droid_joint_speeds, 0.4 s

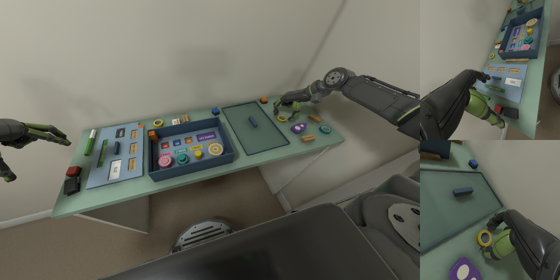R joints 78 82 -82 84 107 -56 -34, 474 -476 831, -3 -3 -100, 86 50 -4, 50, tips 15 14 125, 24 79 125, 6 79 125, -10 40 66, -22 39 60. L joints 28 72 5 116 98 -91 -12, 380 339 966, 0 0 -100, -72 70 0, 96, tips 15 12 123, 24 -105 124, 6 -106 125, -10 -40 66, -21 -39 60. Torso joints 304. Base. Head -15 52. Camera 93 -20 1266, 60 -16 -79, -27 -96 0

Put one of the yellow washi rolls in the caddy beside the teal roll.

[-0.07, -0.01, -0.02, -0.02, 0.02, 0.09, -0.04, 0.61, 0.000, 0.018, 0.000, 0.000, -0.019, 0.000, 0.000, -0.020, 0.000, 0.000, 0.000, 0.000, 0.000, 0.000, 0.000, 0.00, 0.00, 0.00, 0.00, 0.00, 0.00, 0.00, 0.00, 0.000, 0.000, 0.000, 0.000, 0.000, 0.000, 0.000, 0.000, 0.000, 0.000, 0.000, 0.000, 0.000, 0.000, 0.000, 0.000, 0.000, 0.000, 0.000, 0.00, 0.00]
